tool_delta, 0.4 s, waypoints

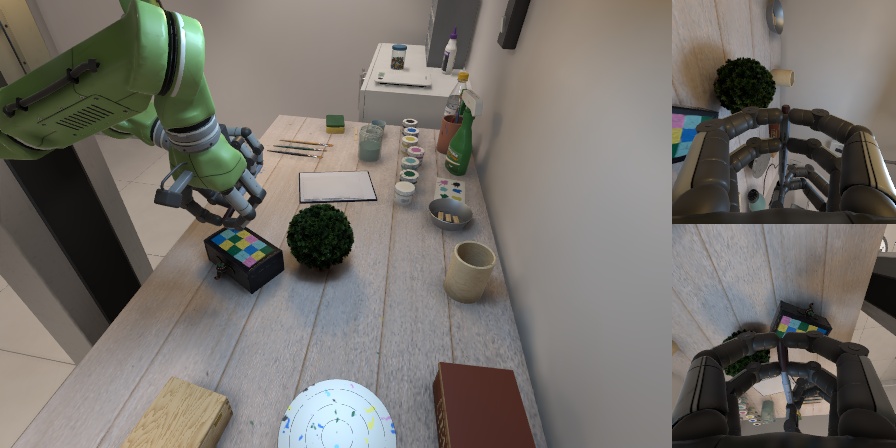R -158 337 429, 5 98 21, -96 -1 28, 3, tips 19 -12 129, 18 7 130, -18 9 130, -18 -11 130. L -129 324 542, 92 36 -17, 36 -93 -6, 4, tips 18 11 130, 18 -9 130, -18 -10 130, -18 11 130. Camera 533, 1 63 78, 100 -2 0

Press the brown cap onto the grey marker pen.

R491501502500501500497t500508495i500487491m500485491r500515490 L500500500500500500496t500493495i500514491m500514491r500485491
